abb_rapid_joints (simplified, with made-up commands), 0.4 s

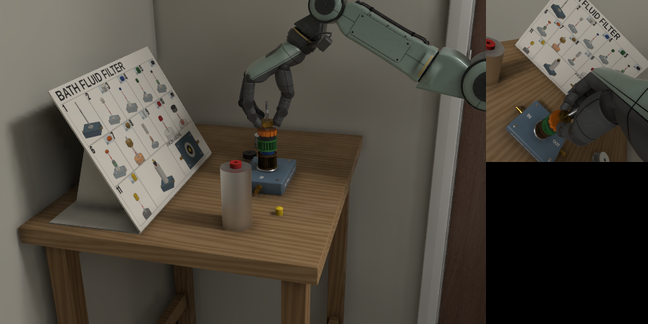R joints 23 16 102 12 -83 -18, 633 -172 144, 0 -1 -100, 100 -6 0, 19, tips 19 37 148, 28 77 150, 5 74 149, -16 72 145. Torso joints 770. Base. Camera 659 1023 522, 2 -93 -37, -100 -1 -2
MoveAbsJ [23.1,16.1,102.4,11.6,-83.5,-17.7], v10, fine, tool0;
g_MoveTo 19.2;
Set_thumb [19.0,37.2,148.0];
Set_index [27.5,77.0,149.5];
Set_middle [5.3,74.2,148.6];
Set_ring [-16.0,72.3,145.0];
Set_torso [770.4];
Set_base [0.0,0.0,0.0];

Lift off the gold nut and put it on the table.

MoveAbsJ [27.5,20.8,96.7,26.1,-90.2,-40.9], v150, fine, tool0;
g_MoveTo 4.4;
Set_thumb [20.6,49.0,145.0];
Set_index [27.0,68.3,147.3];
Set_middle [5.4,72.5,148.4];
Set_ring [-16.0,70.8,145.1];
Set_base [0.1,0.0,0.0];
